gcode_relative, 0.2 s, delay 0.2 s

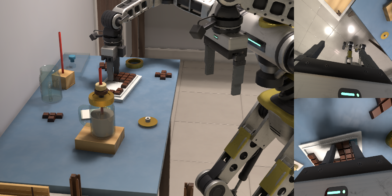R 461 -363 33, 1 0 -100, -65 -76 -1, 48. L 420 320 296, 0 0 -100, 0 -100 0, 110. Base. Camera 966 1188 762, -34 -82 -45, -92 38 0

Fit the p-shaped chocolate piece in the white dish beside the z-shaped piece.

T1 G91 G1 X-0.5 Y-7.6 Z24.0 A0.0 B0.0 C2.0 S48.4
